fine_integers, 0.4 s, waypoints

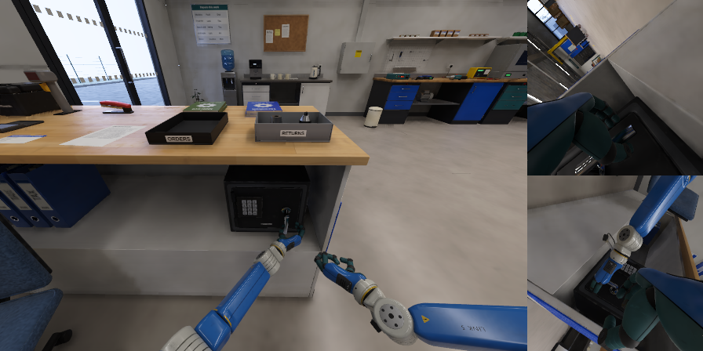R 500 -235 569, 92 -26 -29, 27 96 1, 23, tips 16 20 106, 16 74 108, 6 43 74. L 688 -117 496, 100 -1 -8, 1 100 -1, 45, tips 19 -19 124, 21 -79 125, 4 -80 125. Base. Head 0 32. Camera 142 -2 1111, 85 0 -53, 0 -100 0
49982,-23506,56859,2630,18531,-1860,2305,1640,2046,10603,1645,7382,10752,617,4320,7408,68817,-11699,49559,-32,16528,-127,4513,1900,-1922,12365,2146,-7875,12524,420,-7995,12500,0,0,0,8,5598

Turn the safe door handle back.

49983,-23475,56851,2615,18528,-1878,2303,1653,2056,10596,1663,7444,10754,619,4326,7390,67194,-11627,49629,-70,16522,-105,4863,1430,-1539,12403,2142,-7883,12521,415,-7976,12498,-1,9,1,1,5595
